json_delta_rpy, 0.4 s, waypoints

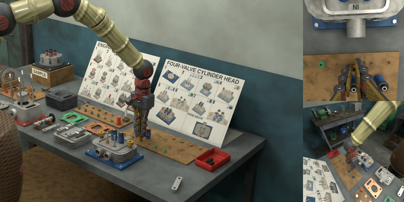R 655 229 52, 0 0 -100, -75 66 0, 7. Base. Camera 596 -1530 929, 5 92 -38, 100 -4 3

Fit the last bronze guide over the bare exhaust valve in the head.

{"arm": {"position": {"x": -2.8, "y": -3.0, "z": 37.6}, "rotation": {"roll": 0.1, "pitch": -0.1, "yaw": 0.0}, "grip": 0.00}, "base": {"forward": 0.2, "left": 0.0, "turn_left": 0.0}}
